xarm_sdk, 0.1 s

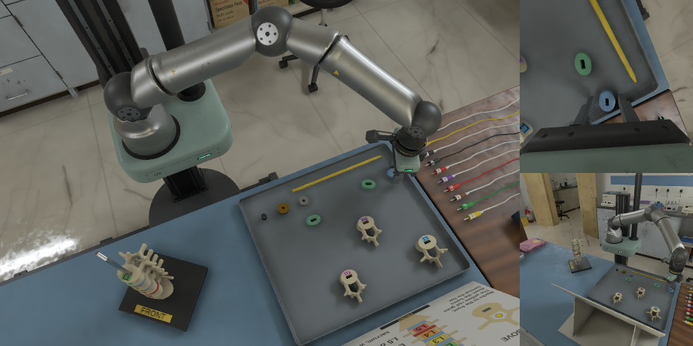R 400 563 26, 0 -1 -100, -89 45 0, 43. Base. Camera 732 114 904, -47 12 -87, 37 92 -7
arm.set_servo_cartesian([399.9, 562.6, 25.9, -180.0, -0.4, -116.6])
arm.set_gripper_position(330)
base.move(0.0, 0.0, 0.0)

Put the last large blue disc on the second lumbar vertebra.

arm.set_servo_cartesian([400.4, 561.8, 17.9, -180.0, -0.3, -116.7])
base.move(0.0, -0.1, 0.0)
